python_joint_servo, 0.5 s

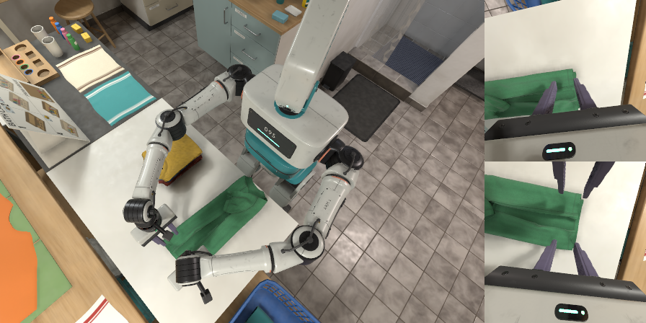R joints 90 5 -82 46 -88 90 -50, 601 -32 75, 0 16 -99, 100 0 0, 44. L joints 96 15 -97 53 -77 85 126, 602 100 76, 0 -12 -99, 100 -3 1, 44. Torso joints 358. Base. Camera 553 207 980, -35 -26 -90, -70 71 7
right.servo_j([1.566, 0.094, -1.435, 0.796, -1.542, 1.562, -0.867])
right.gripper.move(0.044)
left.servo_j([1.677, 0.256, -1.687, 0.929, -1.344, 1.486, 2.200])
left.gripper.move(0.044)
torso.move(0.358)
base.move(0.000, 0.000, 0.000)

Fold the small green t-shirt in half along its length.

right.servo_j([1.508, -0.064, -1.436, 0.420, -1.532, 1.519, -1.062])
right.gripper.move(0.039)
left.servo_j([1.582, 0.079, -1.702, 0.578, -1.348, 1.490, 2.027])
left.gripper.move(0.040)
